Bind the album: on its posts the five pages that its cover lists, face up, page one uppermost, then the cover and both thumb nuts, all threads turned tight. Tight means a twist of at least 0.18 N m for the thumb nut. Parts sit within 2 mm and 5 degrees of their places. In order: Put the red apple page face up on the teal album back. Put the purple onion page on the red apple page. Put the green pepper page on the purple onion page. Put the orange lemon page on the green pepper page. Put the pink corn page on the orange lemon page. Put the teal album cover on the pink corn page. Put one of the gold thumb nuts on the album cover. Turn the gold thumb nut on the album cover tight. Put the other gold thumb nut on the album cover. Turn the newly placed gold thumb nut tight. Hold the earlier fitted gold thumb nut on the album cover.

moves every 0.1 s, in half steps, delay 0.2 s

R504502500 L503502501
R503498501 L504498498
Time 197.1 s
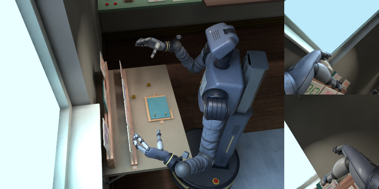C549 R501741547437499422430457557096t515488623i521606624m504606625r487607622l472604602e592820589 L502758414467487593590526536096t515512623i521394624m504394625r487393622l472396602e585827417

R503488501e485484501 L504488498e486486496
R504476498e487470500 L504476498e486472499
R504464500e487460500 L504466500e486462499
R504456500e480456502 L504458498e485458492
R503450501e474452503 L504450498e482456487
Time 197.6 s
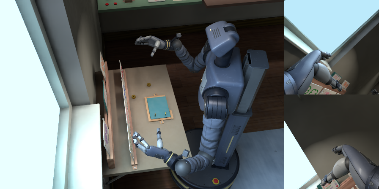C549 R500737547437499422430458557096t515488623i521606624m504606625r487607622l472604602e591817589 L502754414467487593590526536096t515512623i521394624m504394625r487393622l472396602e584825417

R502456499e479454503 L504456498e484456491
R504462500e486456499 L504462498e486458496
R504462500e487458498 L504462498e485458497
R504460500e486456499 L504460500e485458497
R503460501e485456501 L502462499e485458497
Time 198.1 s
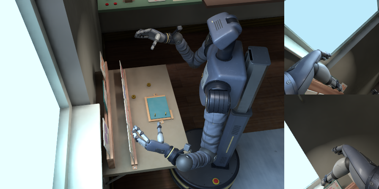C549 R501724547437499422430458557096t515488623i521606624m504606625r487607622l472604602e590805590 L502741414467487593590526536096t515512623i521394624m504394625r487393622l472396602e584813416

R503464501e488458499 L504464498e486458499
R504460500e487456500 L504462498e485458497
R504460500e485456501 L504460500e486458496
R504462500e487456500 L504464500e485458497
R503462501e486456499 L504462498e484458495
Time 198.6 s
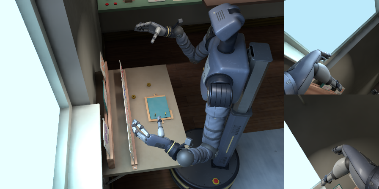C549 R501713547437499422430458557096t515488623i521606624m504606625r487607622l472604602e590794590 L502730414466487593590526536096t515512623i521394624m504394625r487393622l472396602e584802416

R503460501e484456500 L504460498e484458495
R504462498e487456500 L504462498e485458497
R504468500e493458499 L504468498e487458500
R504476500e499464498 L504478498e487464505
R504488500e495478498 L504490498e486478503
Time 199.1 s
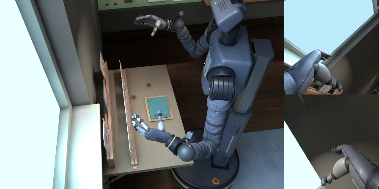C549 R500702547437499422430457557096t515488623i521606624m504606625r487607622l472604602e590783590 L502719414466487593590526536096t515512623i521394624m504394625r487393622l472396602e584791416

L504498498
hold
hold
R503500501
hold
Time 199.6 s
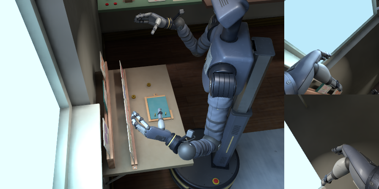C549 R500700547437499422430458557096t515488623i521606624m504606625r487607622l472604602e592778589 L502717414467487593590526536096t515512623i521394624m504394625r487393622l472396602e585786417

B500500504
B500500514
B500500527
R503500496 L504502495 B500500540
L506502494 B500500551
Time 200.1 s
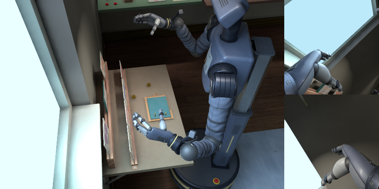C549 R499700544439499421428458555096t515488623i521606624m504606625r487607622l472604602e591778589 L504717411464487592589526538096t515512623i521394624m504394625r487393622l472396602e586786417

R504500495 B500500560
B500500567
L505500497 B500500571
B500500573
B500500573
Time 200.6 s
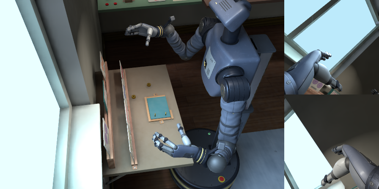C549 R491700517458499409418458538096t515488623i521606624m504606625r487607622l472604602e571779582 L525717389445487582578526557096t515512623i521394624m504394625r487393622l472396602e602786413

B500500570
B500500563
B500500555
B500500545
L502502504 B500500533
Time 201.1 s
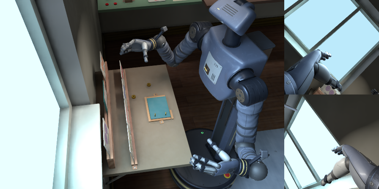C549 R488700484483499401411458516096t515488623i521606624m504606625r487607622l472604602e549779567 L555717369425487565561526575096t515512623i521394624m504394625r487393622l472396602e624786412

B500500520
R501502506
L502500504
hold
hold
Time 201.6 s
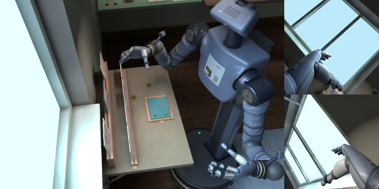C549 R490700473492499400410457507096t515488623i521606624m504606625r487607622l472604602e541779560 L566717364419487558554526580096t515512623i521394624m504394625r487393622l472396602e633786414

hold
hold
R504500503
L503502501
hold
hold
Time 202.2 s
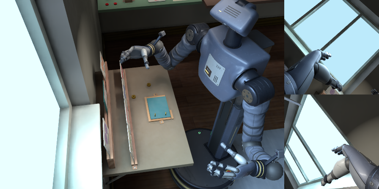C549 R490700473492499400410458508096t515488623i521606624m504606625r487607622l472604602e541778560 L566717365420487558554526580096t515512623i521394624m504394625r487393622l472396602e633786414

L504502503
R500508504502500499500
R491524512506502494500e498498501
R481544524510506490500e508502507
R475564534516506487500e518502517
R470584546521506484500e529500528
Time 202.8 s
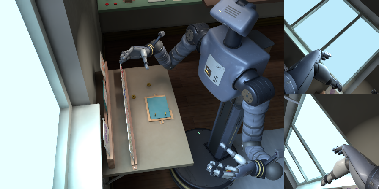C549 R488702474491501400409459507096t515488623i521606624m504606625r487607622l472604602e543778562 L565717365420487558554526580096t515512623i521394624m504394625r487393622l472396602e632786415

R471598559525508479500e536498533
R476610572529508478500e542494539
R484618584532506476500e546488543
R497618595531502474500e548482547
R511612603531500474500e547476549
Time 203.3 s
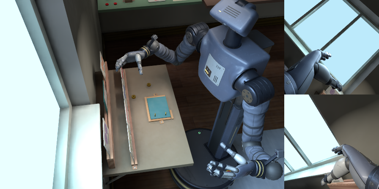C549 R480727488487524404404474506096t515488623i521606624m504606625r487607622l472604602e557779573 L565717365420487558554526580096t515512623i521394624m504394625r487393622l472396602e632786414

R522604608532496476500e543470550
R534588609530492479500e538464550
R541572605526492481500e532458551
R544556599523490483500e522454549
R545538587519488485500e513452545
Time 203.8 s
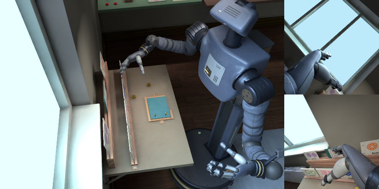C549 R484757516497553416400495500096t515488623i521606624m504606625r487607622l472604602e578771588 L565717365420487558554526580096t515512623i521394624m504394625r487393622l472396602e632786415

R543524575517488489500e504454541
R539516563513488491500e496458539
R532508551510490493500e489464533
R524504535507492496500e483470527
R516502521504494498500e476480522
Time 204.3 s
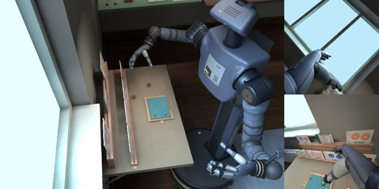C549 R495767540513567427401509491096t515488623i521606624m504606625r487607622l472604602e591758598 L565717365420487558554526580096t515512623i521394624m504394625r487393622l472396602e632786415

R510502510
hold
hold
hold
hold
hold
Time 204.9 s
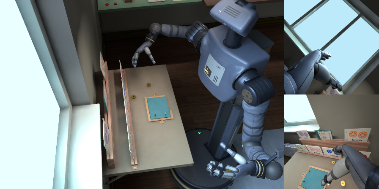C549 R499767545517569430402511487096t515488623i521606624m504606625r487607622l472604602e594754600 L565717365420487558554526580096t515512623i521394624m504394625r487393622l472396602e632786414

R505502504
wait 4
Ri501500500r500489501l500498501
Ri502500500m501500500r500458494l502476507
Ri502500500m502500500r502437467l506446496
Rm502500500r503449447l507439468
Rr502476456l504462454
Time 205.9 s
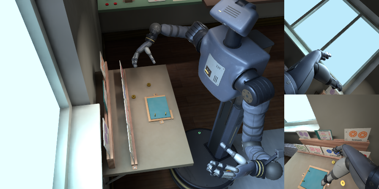C549 R499767545517569430401511487096t515488623i522605624m504606625r487591622l472598605e594754600 L565717365420487558554526580096t515512623i521394624m504394625r487393622l472396602e632786414

Rr501496479l502488463
Rl500500483
Rt500501500i501498501m500499500r500501495l501501494
R499504507t500509501i501488501m500491500r500501496
R492508514t500511501i500486501m500488500
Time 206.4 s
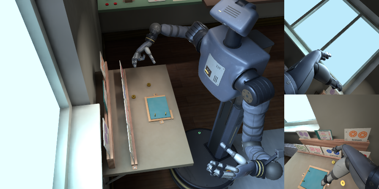C549 R499767545517569430401511487096t515488623i523606624m506606625r490539570l479538562e594754600 L565717365420487558554526580096t515512623i521394624m504394625r487393622l472396602e632786414

R484510520t500514501i500488500m500488500
R478514526t500512500i500490499m500488500
R475516529t500513500i500489500m500488500
R473516530t500513500i500488500m500488500
R473514530t500513500i500487500m500488500
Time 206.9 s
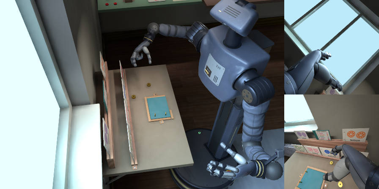C549 R495769549517569430402511487072t515503624i524589625m506592625r490540567l479540559e591755601 L565717365420487558554526580096t515512623i521394624m504394625r487393622l472396602e632786414

R475514529t500511500i500488500m500488500
R475516529t500509500i500488500m500488500
R472516529t500509500i500490500m500488500
R472516529t500510500i500495500m500495500
R474514528t500503500i500496500m500495500
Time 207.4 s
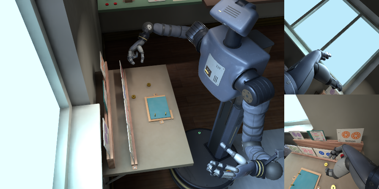C549 R487773557517569430402512487035t515521624i524570625m506572625r490540567l479540559e585755602 L565717365420487558554526580096t515512623i521394624m504394625r487393622l472396602e632786414

R475514529t500504500m500497500
R475514529t500502499i500498499m500497499r500500499
R475516529t501508498i499496499m500496498r500500497l500500498
R474516528t500502500i500499500m500499500r500500499l500499500
R474514528t500505499i500497500m500497500r500500499l500500499
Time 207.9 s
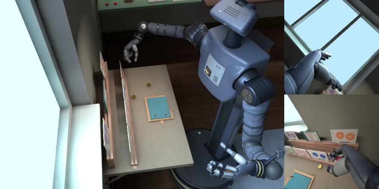C549 R479777565517569430402512487019t515529624i524562625m506564625r490540566l479540559e577754603 L565717365420487558554526580096t515512623i521394624m504394625r487393622l472396602e633786414

R474516528t500509498i499496499m500495499r500500497l500500498
R475516529t499498500i500502500m500501500r500500501l500500501
R475514529e446484505
R474514528t499493502r500500502l500500502
R474516528t500497501r500500501
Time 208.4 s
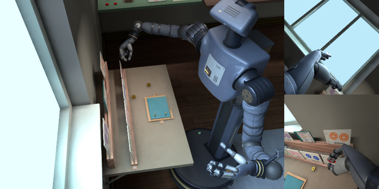C549 R471781573517569430402512487006t516538622i523558624m506559624r490540563l479539557e569754604 L565717365420487558554526580096t515512623i521394624m504394625r487393622l472396602e633786414

R474514528
R476514527
R476514527
R476516527
R479514525
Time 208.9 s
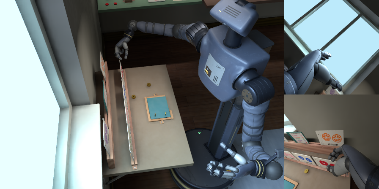C549 R463785580517569430402512487017t515531624i524562625m506563625r490540566l478539559e560751604 L565717365420487558554526580096t515512623i521394624m504394625r487393622l472396602e632786415

R484512520
R491508512
hold
R504500500
hold
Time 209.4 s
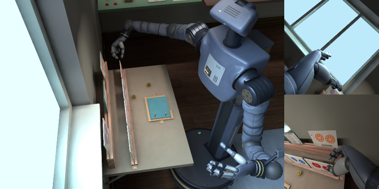C549 R457788587517569430402512487017t515531624i524562625m506563625r490540566l478539559e551749603 L565717365420487558554526580096t515512623i521394624m504394625r487393622l472396602e632786415

hold
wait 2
R505502497
hold
hold
R505502497
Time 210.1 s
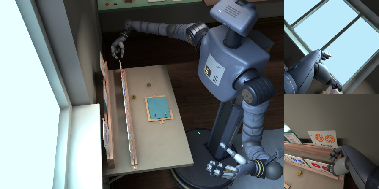C549 R457788587517569430401511487017t515531624i524562625m506563625r490540566l478539559e551749603 L565717365420487558554526580096t515512623i521394624m504394625r487393622l472396602e632786415

R506512494
R507524492
R508540489
R507550487t500504500i500497500m500497500
R508546489t500505500i500496500m500496500
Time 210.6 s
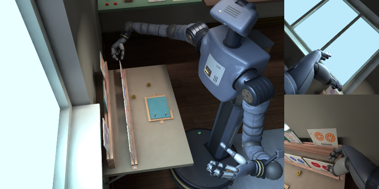C549 R457791585517569430401511487017t515531624i524562625m506563625r490540566l478539559e551750602 L565717365420487558554526580096t515512623i521394624m504394625r487393622l472396602e632786415

R507532492t500505500i500496500m500496500
R506516494t500504500i500496500m500496500
Rt500504500i500496500m500496500
R504500500t500504500i500496500m500496500
Rt500504500i500495500m500496500
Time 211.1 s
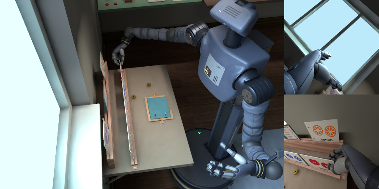C549 R457800583517569430401511487006t515537624i524557625m506558625r490540566l478539559e551754599 L565717365420487558554526580096t515512623i521394624m504394625r487393622l472396602e632786415

Rt500499500i500495500m500496500
Rt500501500i500499500m501500500
Rt501508498i499498499m500499499r500500499
Rt501515495i499497498m500497498r500500497l501500497
R504490498t501516494i498494497m499494497
